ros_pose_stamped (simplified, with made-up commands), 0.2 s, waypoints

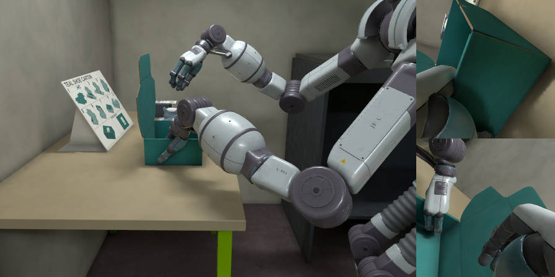R 819 -184 1021, 42 10 -90, 23 95 21, 17, tips 22 41 152, 30 78 154, 6 80 154. L 817 57 807, 57 14 -81, -24 97 -1, 3, tips 20 -51 151, 29 -74 153, 5 -75 155. Base. Camera 441 1115 1217, 19 -94 -29, -98 -20 1
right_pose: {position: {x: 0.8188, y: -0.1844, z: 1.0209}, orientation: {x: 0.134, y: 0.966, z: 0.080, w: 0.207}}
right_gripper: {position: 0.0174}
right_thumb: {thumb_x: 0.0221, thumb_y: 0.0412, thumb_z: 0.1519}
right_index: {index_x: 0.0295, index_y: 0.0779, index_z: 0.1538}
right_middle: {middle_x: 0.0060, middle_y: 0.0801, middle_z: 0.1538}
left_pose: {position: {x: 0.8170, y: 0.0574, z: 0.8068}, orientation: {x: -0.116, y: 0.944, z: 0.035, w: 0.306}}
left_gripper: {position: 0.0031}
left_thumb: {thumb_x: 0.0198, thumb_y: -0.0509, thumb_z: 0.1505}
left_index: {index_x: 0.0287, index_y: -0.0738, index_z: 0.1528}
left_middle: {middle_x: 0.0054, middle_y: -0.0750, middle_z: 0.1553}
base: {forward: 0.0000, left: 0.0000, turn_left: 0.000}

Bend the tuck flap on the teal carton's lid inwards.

right_pose: {position: {x: 0.8208, y: -0.1770, z: 1.0537}, orientation: {x: 0.215, y: 0.953, z: 0.100, w: 0.190}}
right_gripper: {position: 0.0263}
right_thumb: {thumb_x: 0.0209, thumb_y: 0.0342, thumb_z: 0.1534}
right_index: {index_x: 0.0295, index_y: 0.0816, index_z: 0.1550}
right_middle: {middle_x: 0.0060, middle_y: 0.0813, middle_z: 0.1550}
left_pose: {position: {x: 0.8166, y: 0.0570, z: 0.7990}, orientation: {x: -0.114, y: 0.944, z: 0.037, w: 0.307}}
left_gripper: {position: 0.0006}
left_thumb: {thumb_x: 0.0270, thumb_y: -0.0818, thumb_z: 0.1348}
left_index: {index_x: 0.0289, index_y: -0.0569, index_z: 0.1459}
left_middle: {middle_x: 0.0066, middle_y: -0.0633, middle_z: 0.1505}
base: {forward: 0.0002, left: 0.0000, turn_left: 0.000}
